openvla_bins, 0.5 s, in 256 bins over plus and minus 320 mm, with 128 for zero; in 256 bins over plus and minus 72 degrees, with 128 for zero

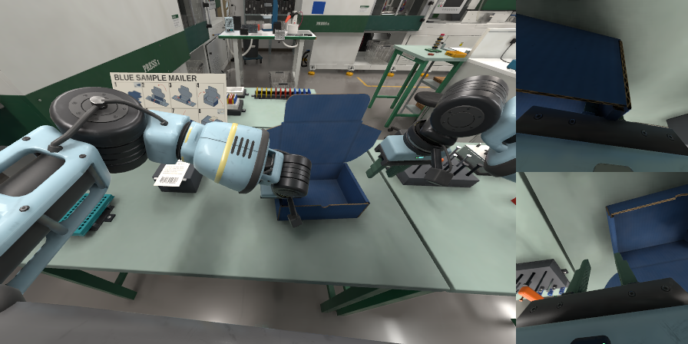R 320 1 447, 0 49 87, -100 3 -2, 44. L 57 72 542, -5 31 95, -100 0 -5, 12. Base. Head 5 46. Camera 460, 0 -70 -72

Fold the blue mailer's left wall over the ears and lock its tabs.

128 128 128 128 128 128 102 128 126 125 126 130 125 4 128 128 128 128 128
